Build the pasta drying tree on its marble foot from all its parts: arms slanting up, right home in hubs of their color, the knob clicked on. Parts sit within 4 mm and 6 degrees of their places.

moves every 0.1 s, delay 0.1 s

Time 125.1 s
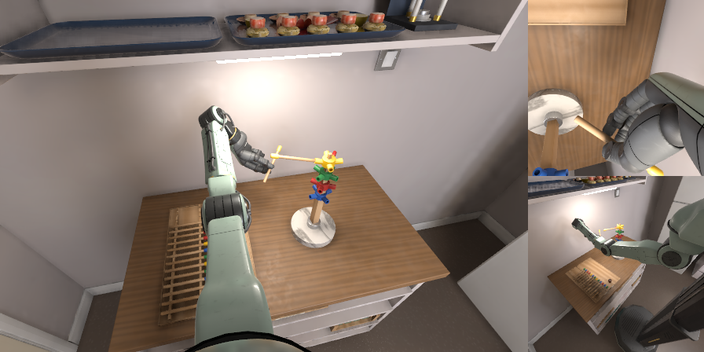C543 R510639412594527478485587546005t519542649i531566650m508566650r487551567e479609332 E489543

R552470507486491484500
R551470508486491484500
R548472508487492485500
R543475506488493487500
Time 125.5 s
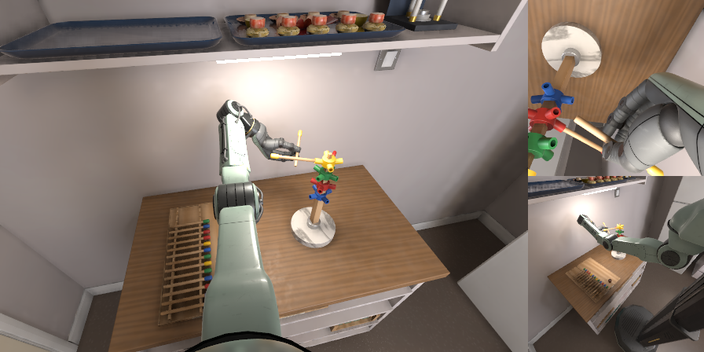C543 R533624416599502487502597526005t519542649i531566650m508566650r487551567e486604335 E489543

R537478505491495490500
R531482503494497493500
R525484500496498495500
R520488498
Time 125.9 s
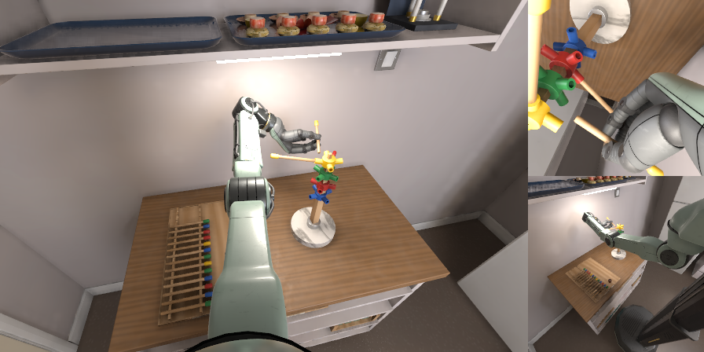C543 R547615417599489493512598515005t519542649i531566650m508566650r487551567e491602336 E489543

R511493499
hold
R500500500
hold
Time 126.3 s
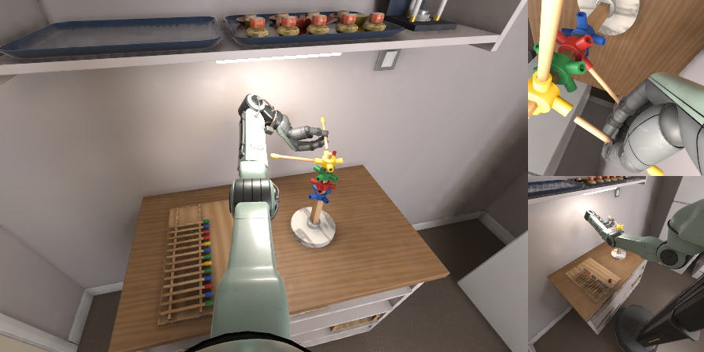C543 R550613417599489493512598515005t519542649i531566650m508566650r487551567e493603336 E489543

hold
R498500497501498500500
R496501493502497500500
R496502491502498499500
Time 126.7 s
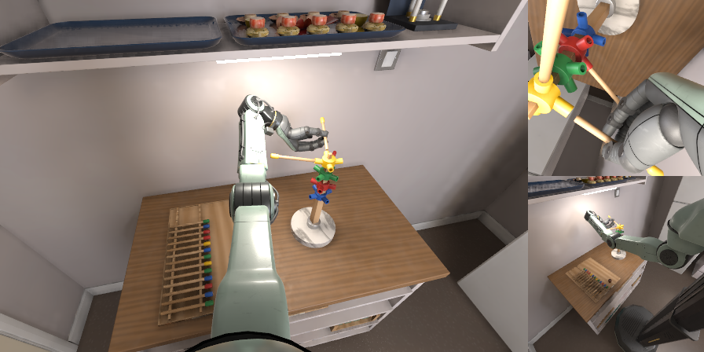C543 R550614416599489495512598516005t519542649i531566650m508566650r487551567e493605335 E489543

R498501493
R499501494
R500501495
R500501496
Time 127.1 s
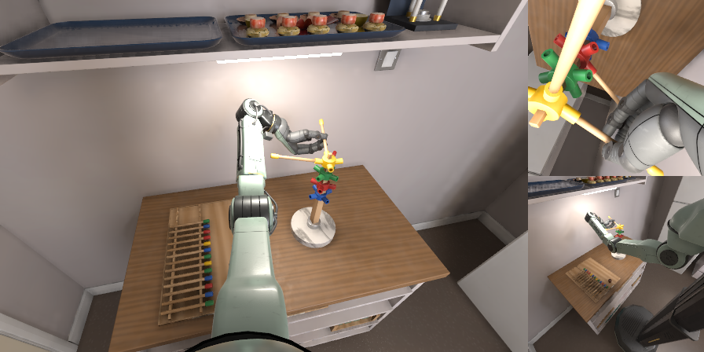C543 R549614413599488496512598518005t519542649i531566650m508566650r487551567e492613332 E489543

hold
hold
hold
R500500497
R500501493
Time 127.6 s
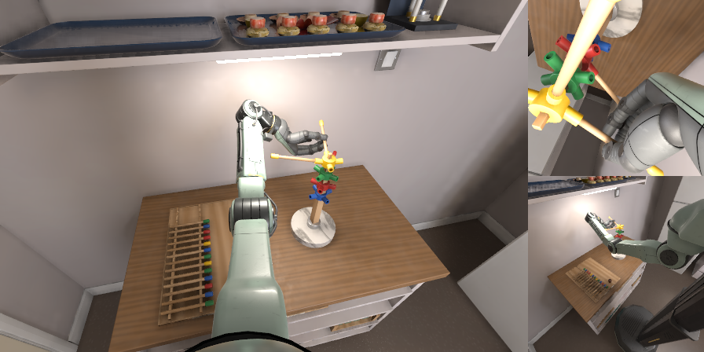C543 R549614412599488496512598518005t519542649i531566650m508566650r487551567e492615331 E489543

R500502491
R500501492
R500500494
R500501496t501509497i499496498m500496498
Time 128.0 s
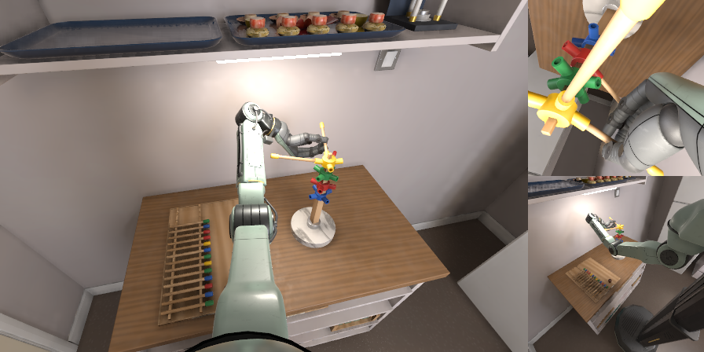C543 R549615409599488496512598518005t519542649i531566650m508566650r487551567e492618330 E489543

Rt500503499i500499499m500499499
R500500500t500499500i500501500m500501500
hold
Rt500499500i500501500m500501500
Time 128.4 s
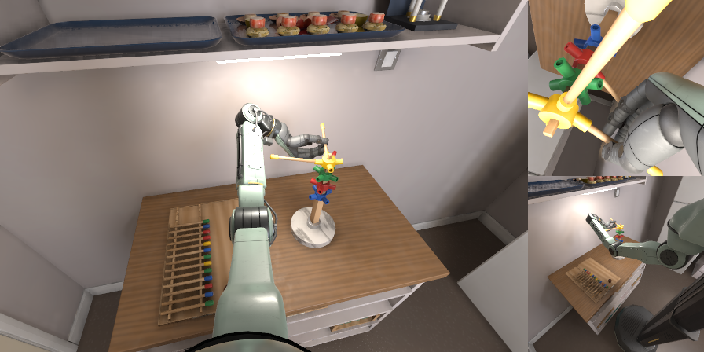C543 R549615408599488496512598518007t519540649i531567649m508567650r487551567e492619329 E489543

Ri500501500m500501500
Rt500497500i500503500m500503500
Rt500494500i500508500m500508500r500499504
Rt500496500r500498506
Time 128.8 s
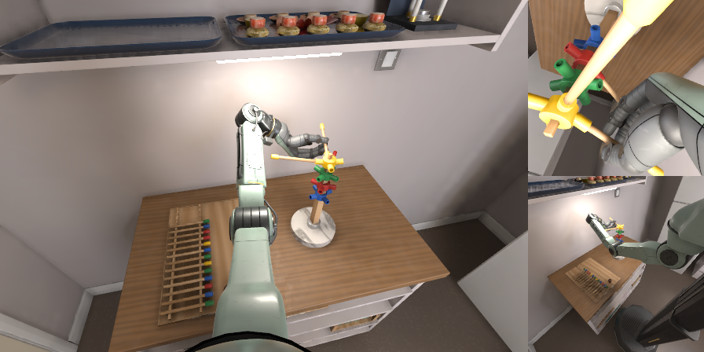C543 R549615408599488496512598518012t519538649i531569649m508570650r487551567e492619329 E489543

R496500500t500499500r500499507
R489501501r500499507
R482503501500500501500r500499506
R476505500501500502500r500499504
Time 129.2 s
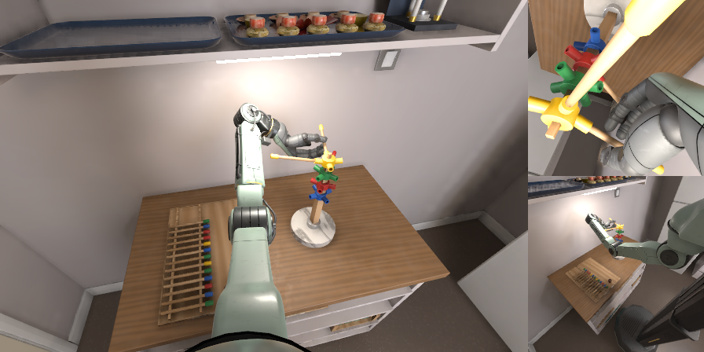C543 R545615408599488496512598518021t519535649i531576649m508576650r487549576e490618329 E489543

R470510498504502504500t500505500i499498500m500497500r500499502
R464516497508504508500t501503500i499500501m500499500r500500501
R458522496511505512500t501506499i499498500m500497499r500500499
R453528493513507515500t500501500i500498500m500498500r500500501
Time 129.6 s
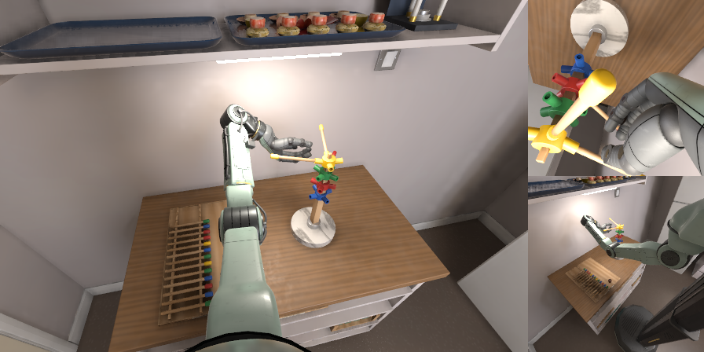C543 R534620408600496493506597524017t519539649i530575650m508574650r487548579e485619329 E489543

R450530492514508516500t500502500i500499500m500499500
R449530493514508517500t500505498i500497499m500498499r500500499
R449530493514508517500t500499500i501500500m501500500r500501500
R450530493513509517500i500499500r500500501
